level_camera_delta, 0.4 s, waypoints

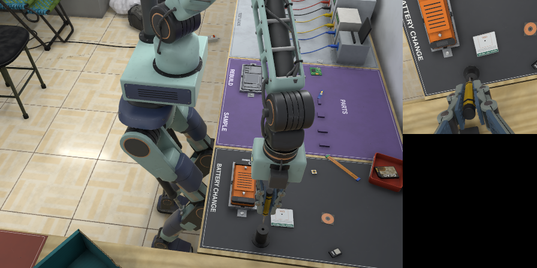R 143 713 479, -1 100 1, 100 1 -8, 14. Base. Camera 856, 0 72 70, 100 0 0

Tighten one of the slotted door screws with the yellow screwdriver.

R492503572500428499486 B500500500
